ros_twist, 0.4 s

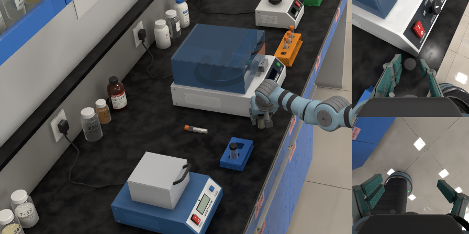R 552 -212 139, 0 0 -100, 0 -100 0, 120. L 630 379 53, 52 -16 -84, -29 -96 0, 44. Camera -807 1111 1329, 76 -22 -61, -37 -92 -12

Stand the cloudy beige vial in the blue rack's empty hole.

right_twist: {linear: {x: 0.002, y: 0.000, z: -0.002}, angular: {x: 0.00, y: 0.00, z: 0.00}}
right_gripper: {position: 0.120}
left_twist: {linear: {x: 0.000, y: 0.000, z: 0.000}, angular: {x: 0.00, y: 0.00, z: 0.00}}
left_gripper: {position: 0.044}
